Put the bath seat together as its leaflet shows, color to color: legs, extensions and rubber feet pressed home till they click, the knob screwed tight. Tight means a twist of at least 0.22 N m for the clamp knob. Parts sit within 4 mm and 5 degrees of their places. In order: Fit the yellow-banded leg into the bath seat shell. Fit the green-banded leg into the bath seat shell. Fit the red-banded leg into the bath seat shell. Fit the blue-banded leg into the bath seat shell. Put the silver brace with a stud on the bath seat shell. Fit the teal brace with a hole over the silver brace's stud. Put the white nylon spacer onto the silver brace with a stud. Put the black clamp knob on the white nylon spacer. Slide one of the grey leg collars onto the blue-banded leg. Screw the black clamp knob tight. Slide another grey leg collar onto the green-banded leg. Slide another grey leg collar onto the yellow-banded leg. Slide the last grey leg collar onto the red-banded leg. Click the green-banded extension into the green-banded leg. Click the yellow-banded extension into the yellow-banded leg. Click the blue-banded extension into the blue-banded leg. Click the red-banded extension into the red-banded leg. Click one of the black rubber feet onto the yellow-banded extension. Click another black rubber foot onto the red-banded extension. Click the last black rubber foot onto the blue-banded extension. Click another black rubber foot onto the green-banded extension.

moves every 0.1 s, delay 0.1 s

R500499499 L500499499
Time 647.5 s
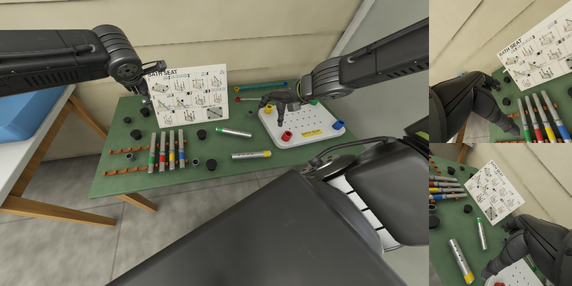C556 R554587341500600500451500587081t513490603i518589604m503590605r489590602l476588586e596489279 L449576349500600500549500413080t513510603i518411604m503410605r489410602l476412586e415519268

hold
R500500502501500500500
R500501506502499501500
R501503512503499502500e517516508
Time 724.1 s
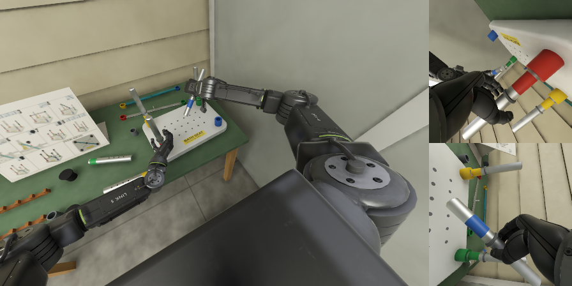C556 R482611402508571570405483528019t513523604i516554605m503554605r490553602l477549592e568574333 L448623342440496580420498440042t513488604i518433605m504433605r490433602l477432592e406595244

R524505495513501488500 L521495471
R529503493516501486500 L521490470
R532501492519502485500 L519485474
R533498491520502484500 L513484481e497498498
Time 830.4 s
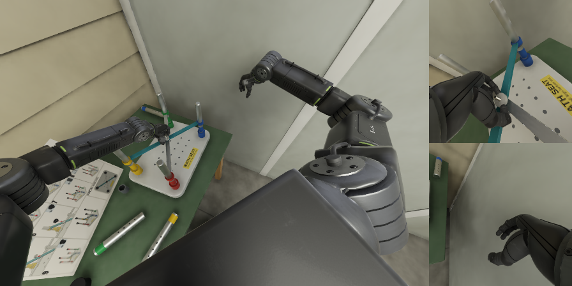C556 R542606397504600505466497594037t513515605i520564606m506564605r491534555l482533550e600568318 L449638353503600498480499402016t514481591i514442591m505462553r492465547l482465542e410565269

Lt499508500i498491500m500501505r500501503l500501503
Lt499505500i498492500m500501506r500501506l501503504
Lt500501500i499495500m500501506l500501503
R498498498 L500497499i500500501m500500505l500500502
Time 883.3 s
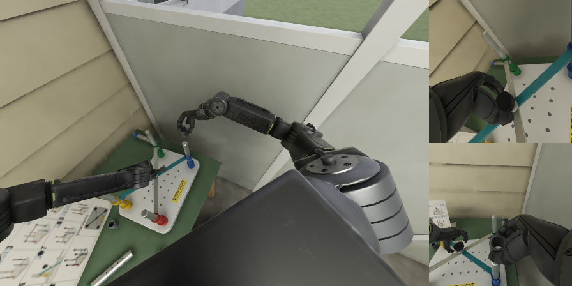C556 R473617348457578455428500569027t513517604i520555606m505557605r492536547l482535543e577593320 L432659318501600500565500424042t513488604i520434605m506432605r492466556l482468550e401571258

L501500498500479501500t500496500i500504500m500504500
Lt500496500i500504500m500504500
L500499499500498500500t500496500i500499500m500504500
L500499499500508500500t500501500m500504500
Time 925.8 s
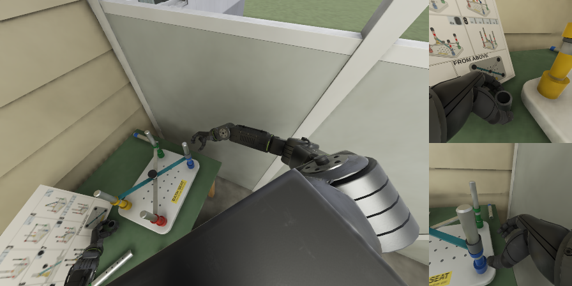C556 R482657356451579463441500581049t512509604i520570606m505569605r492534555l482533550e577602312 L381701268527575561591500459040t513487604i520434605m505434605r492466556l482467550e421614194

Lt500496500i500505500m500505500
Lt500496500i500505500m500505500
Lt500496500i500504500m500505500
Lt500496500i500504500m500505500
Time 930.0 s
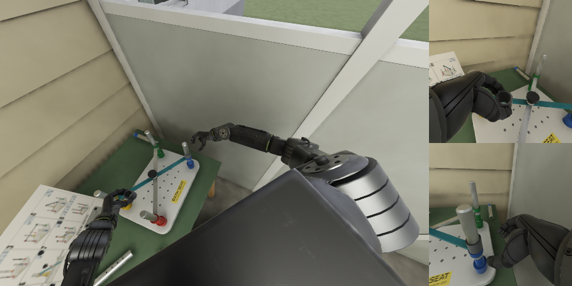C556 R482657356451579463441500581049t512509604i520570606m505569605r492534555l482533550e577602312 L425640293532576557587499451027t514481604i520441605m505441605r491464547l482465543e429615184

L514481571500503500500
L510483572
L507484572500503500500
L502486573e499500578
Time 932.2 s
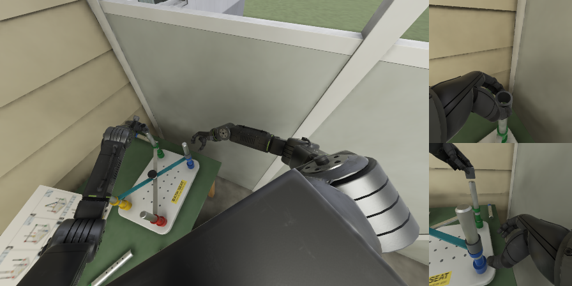C556 R482657355450579463441500581049t512509604i520570606m505569605r492534555l482533550e577602311 L421630363536577553584499445027t513481604i520441605m505441605r491464547l482465543e424605251

L500510499
L500510499
L500510499
L500507498
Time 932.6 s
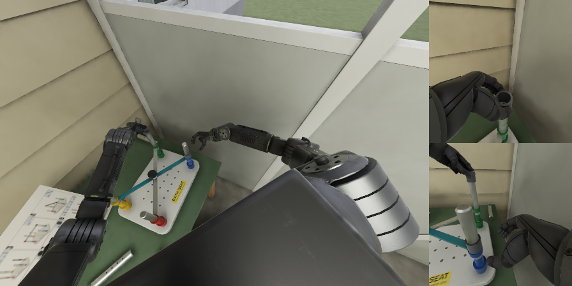C556 R482657355450579463441500581049t512509604i520570606m505569605r492534555l482533550e577602311 L421634363535577553583500445027t513481604i520441605m505441605r491464547l482465543e424606251

L500504498
hold
hold
hold
L499510499
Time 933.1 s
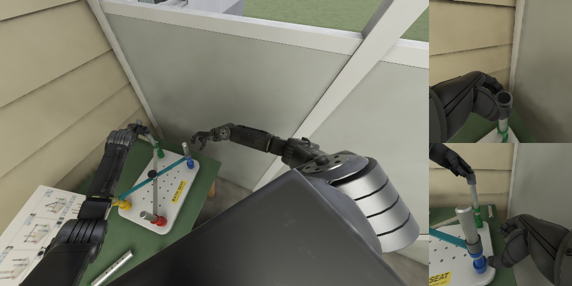C556 R482657355450579463441500581049t512509604i520570606m505569605r492534555l482533550e577602311 L421635363535577553583500445027t513481604i520441605m505441605r491464547l482465543e425606251

L499520499
L500531498
L500535498
L500537498
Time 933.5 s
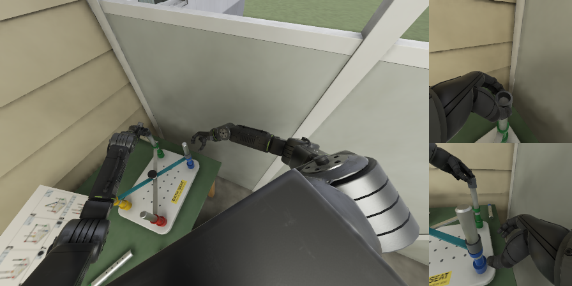C556 R482657355451579463441500581049t512509604i520570606m505569605r492534555l482533550e577602311 L421641363535577553583500445027t513481604i520441605m505441605r491464547l482465543e427607251

L500538498
L500538498
L500537498
L501530498
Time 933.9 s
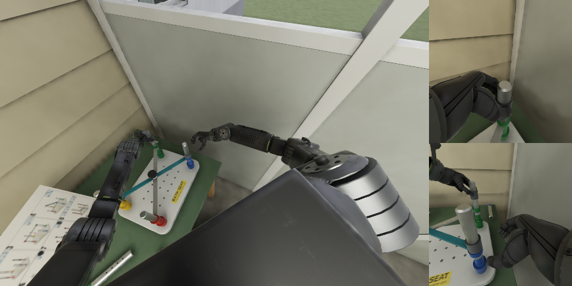C556 R482657355451579463441500581049t512509604i520570606m505569605r492534555l482533550e577602311 L420653363536577553583500444027t513481604i520441605m505441605r491464547l482465543e430608253

L500522498
L500516498
L500512498
hold
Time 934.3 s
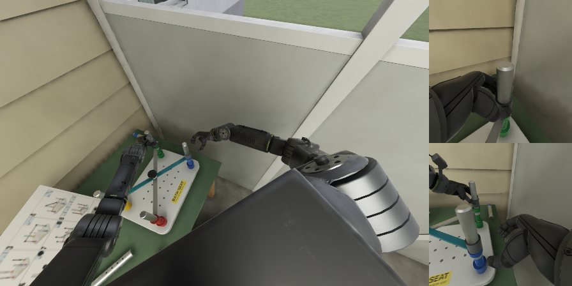C556 R482657355450579463441500581049t512509604i520570606m505569605r492534555l482533550e577602311 L421661363535577553583500445027t513481604i520441605m505441605r491464547l482465543e433607254

L500503499
hold
hold
hold
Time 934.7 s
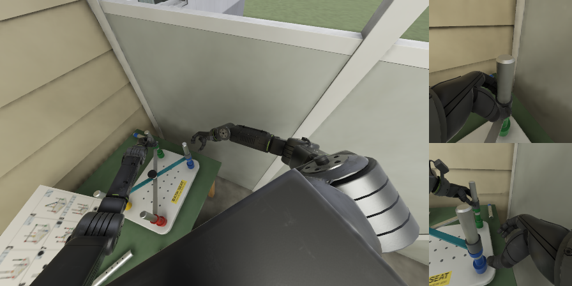C556 R482657355450579463441500581049t512509604i520570606m505569605r492534555l482533550e577602311 L420662363535577553583500445028t513482604i520441605m505441605r491464547l482465543e433607255

Lt501486496i499508498m500506498
Lt500495499i500503499m500502499
Lt500501500i500499500m500499500
Lt500501500i500498500m500499500
Lt500501500i500498500m500498500
Lt500502500i500498500m500498500
Lt500505500i500495500m500494500r500501501l500501501
Lt500508500i499492500m500492500l501502502
Lr500502505l501502504
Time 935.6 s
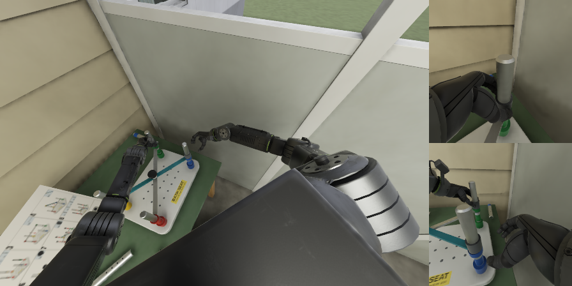C556 R482657355450579463441500581049t512509604i520570606m505569605r492534555l482533550e577602311 L421662363535577553583500445038t513486605i521436605m506436605r491464547l481465543e433607255

Lt500504500r500501504l500501503
Ll500499504
Li500499500r500500504l500500504
R500497499501500500500 L499499497r500501504
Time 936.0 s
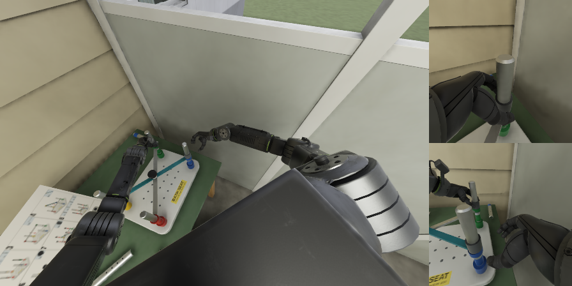C556 R482657355450579463441500581049t512509604i520570606m505569605r492534555l482533550e577602311 L421662363535577553583500445048t513492605i520431605m506430605r491466551l482466547e433607255

R499486501503501500500 L493499488
R498472503506501499500 L486498478
R496454506509502499500 L480494469e476511467
R495440508510502499500e511483510 L476487464e470509461
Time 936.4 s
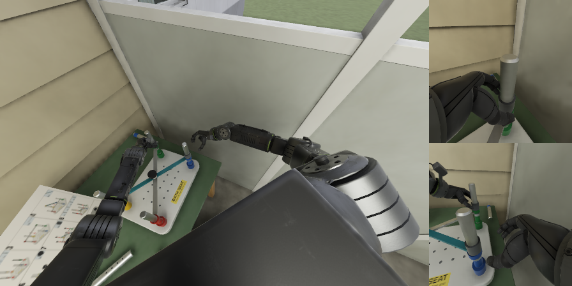C556 R482651356451581468441497581049t512509604i520570606m505569605r492534555l482533550e579600312 L417662359535577553583500445048t513492605i520430605m506430605r491467555l482467550e430609249

R495431510511503499500 L473476463
R495426510511503499500 L469465464
R495426510511503498500 L464456464501501499500
R495425511511503498500 L460451463
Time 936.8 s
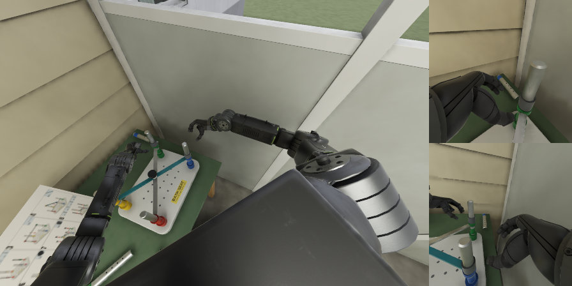C556 R481632360451584477444489582049t512509604i520570606m505569605r492534555l482533550e582595316 L410655349535577553584500445048t513492605i520430605m506430605r491467555l482467550e419610237

R494426511511503498500 L457449462501501499500
R494425511511502499500 L456448462501501499500
R495425511511502499500 L455447462501501499500e458471463
R495425511511502499500 L454446462
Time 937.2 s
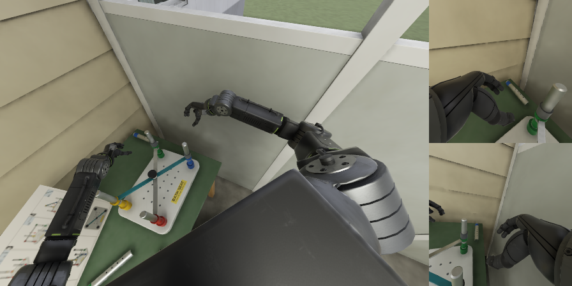C556 R479610364452587489446481582049t512509604i520570606m505569606r492534555l482533550e581589321 L397640338536576554583500445048t513492605i520430605m506430605r491467555l482467550e407605224

R496426511511503499500 L454446461501501499500
R496428510511503499500 L454446461502501499500
R496438508510503499500 L454446461
R497451506509502499500 L455447463
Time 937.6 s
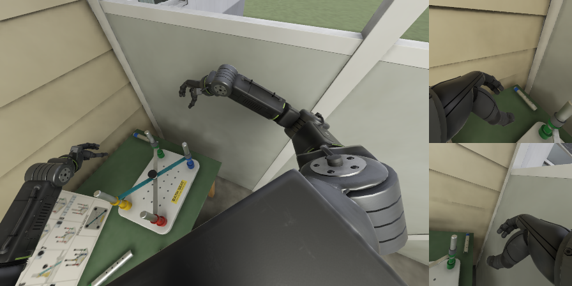C556 R478587368453588501448472581049t512509604i520570606m505569605r492534555l482533550e577583327 L383624326537576554583500444048t513492605i520430605m506430605r491467555l482467550e396594213

R498468504 L460453467501501499500
R500483502504501499500 L468461473
L480474482
L490485490
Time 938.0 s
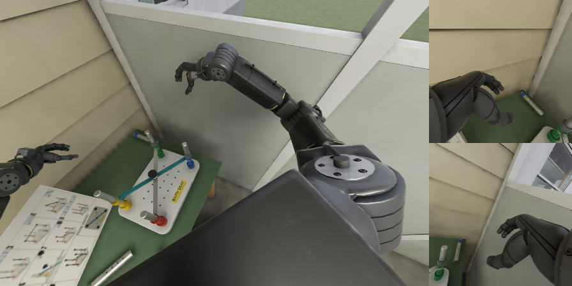C556 R477577370454589507449467579049t512509604i520570606m505569605r492534555l482533550e574580329 L371610317538575555583500444048t513492605i520430605m506430605r491467555l482467550e391585205

hold
hold
hold
hold
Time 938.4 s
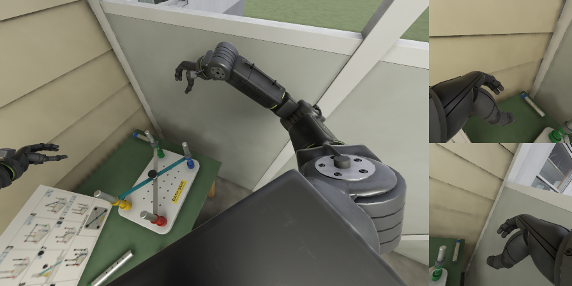C556 R477577370455589508449467579049t512509604i520570606m505569605r492534555l482533550e574580329 L369608315538575555582500443048t513492605i520430605m506430605r491467555l482467550e390584204

B499502500
B497508500
B495517500
B492526500
B488535500
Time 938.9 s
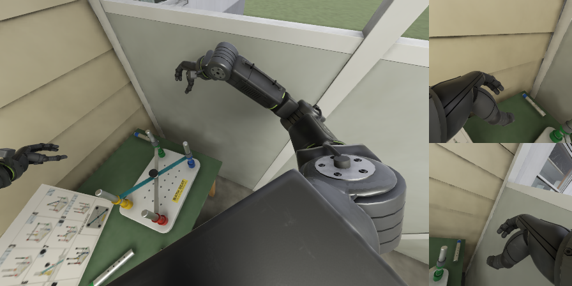C556 R477578370454589507449467579049t512509604i520570606m505569605r492534555l482533550e573580328 L369607315538575555582500443048t513492605i520430605m506430605r491467555l482467550e389584203

L497500496 B485543500
B483550500
B481556500
B480561500
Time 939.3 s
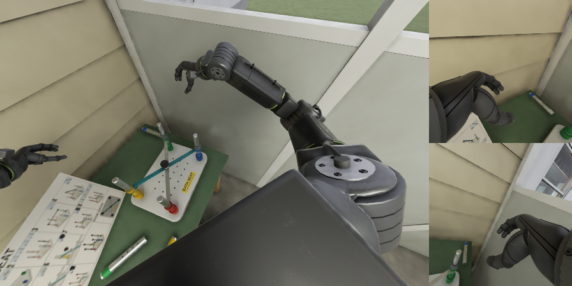C556 R477577370454589508449467579049t512509604i520570606m505569606r492534555l482533550e572580326 L369607315538575555582500443048t513492605i520430605m506430605r491467555l482467550e388584202

B479564500
B478566500
B477567500
B477567500
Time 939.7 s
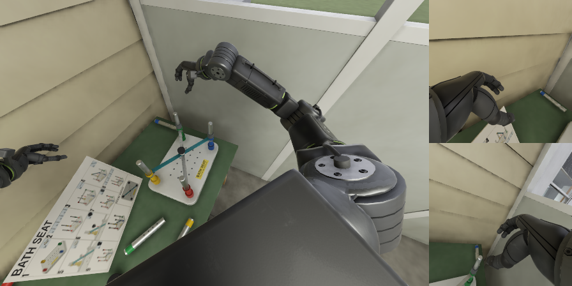C556 R477577370455589508449467579049t512509604i520570606m505569605r492534555l482533550e572580326 L369608315538575555582500443048t513492605i520430605m506430605r491467555l482467550e388584201

B478566500
B479563500
B481558500
B482552500
